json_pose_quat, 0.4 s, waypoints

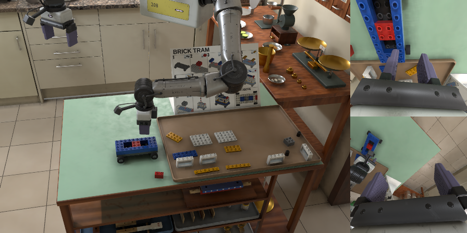R 593 -139 437, 0 0 -100, 0 -100 0, 94. L 506 139 94, 0 0 -100, -88 -47 0, 39. Base. Camera 1385 711 958, -71 -36 -61, -47 88 4
{"right": {"position": [0.593, -0.139, 0.437], "rotation": [0.000, 1.000, 0.000, 0.000], "gripper": 0.094}, "left": {"position": [0.506, 0.139, 0.094], "rotation": [0.000, -0.858, 0.514, -0.002], "gripper": 0.039}, "base": [0.000, 0.000, 0.000]}

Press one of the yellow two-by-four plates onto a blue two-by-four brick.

{"right": {"position": [0.593, -0.140, 0.437]}, "left": {"position": [0.434, 0.204, 0.096], "rotation": [0.001, -0.704, 0.710, -0.001], "gripper": 0.041}}
